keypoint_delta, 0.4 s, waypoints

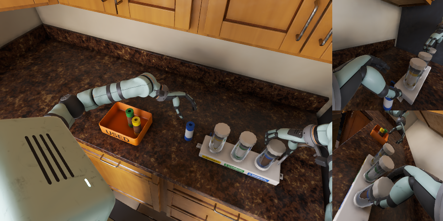R 389 600 337, -1 100 0, -72 0 70, 51, tips 14 7 105, 18 71 105, 4 71 105. L 91 592 487, 50 65 -57, -75 0 -66, 56, tips 13 -5 105, 18 -74 105, 4 -73 105. Base. Camera 777, 1 77 64, 100 -1 0

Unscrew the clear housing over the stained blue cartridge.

R500500500489501512508501486t498516498i499489499m500493499 L499499500497500497504500502t500500500i500500500m500500500 B500500500
